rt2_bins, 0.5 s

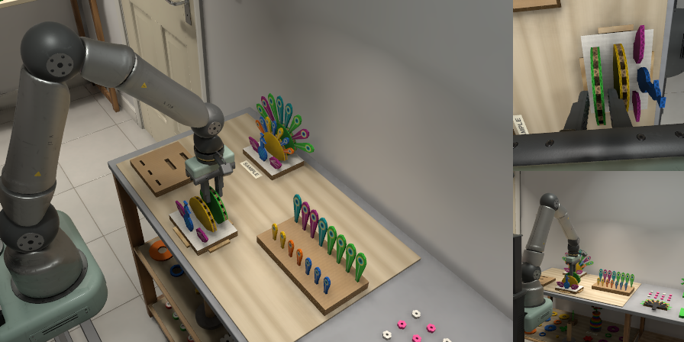R 448 -43 105, 0 0 -100, -100 1 0, 24. Camera 12 -855 971, 43 62 -65, 82 -58 0

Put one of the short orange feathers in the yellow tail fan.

0 129 126 149 128 128 128 213
